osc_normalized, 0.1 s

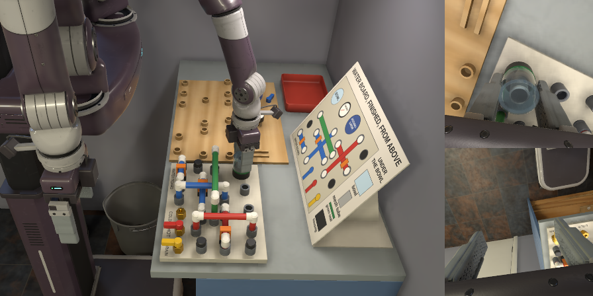R 95 -382 247, 0 0 -100, 0 100 0, 94. L 410 -22 65, 0 0 -100, 26 -97 0, 47. Base. Camera 322 -905 828, 3 77 -63, 100 -1 4

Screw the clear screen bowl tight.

[0.000, 0.000, 0.000, 0.000, 0.000, 0.000, -1.00, 0.000, 0.000, 0.000, 0.000, 0.001, -0.105, 0.20, 0.000, 0.000, 0.000]
